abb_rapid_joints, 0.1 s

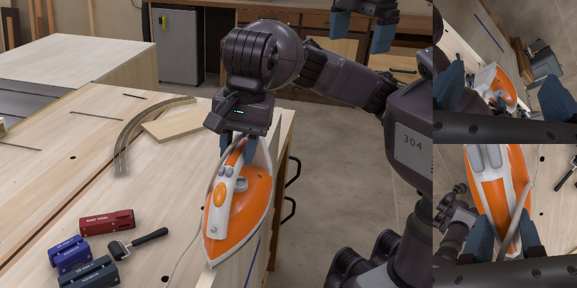R joints 129 24 -78 35 -76 106 -5, 761 12 399, 6 -1 -100, 71 -71 5, 33. L joints 158 46 -92 77 -39 106 -113, 502 -6 561, 0 0 -100, 0 100 0, 94. Torso joints 186. Camera 1069 523 754, -40 -77 -50, -89 46 1
T_ROB_R: MoveAbsJ [129.5,24.5,-78.3,35.2,-76.1,105.7,-4.6], vmax, fine, tool0;
T_ROB_R: g_MoveTo 32.9;
T_ROB_L: MoveAbsJ [157.8,46.4,-91.6,76.9,-38.7,106.1,-112.5], vmax, fine, tool0;
T_ROB_L: g_MoveTo 94.0;
Set_torso [186.2];

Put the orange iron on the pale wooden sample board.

T_ROB_R: MoveAbsJ [129.6,24.5,-78.2,35.1,-76.0,105.8,-4.7], vmax, fine, tool0;
T_ROB_R: g_MoveTo 23.0;
T_ROB_L: MoveAbsJ [157.7,46.4,-91.6,77.0,-38.7,105.9,-112.5], vmax, fine, tool0;
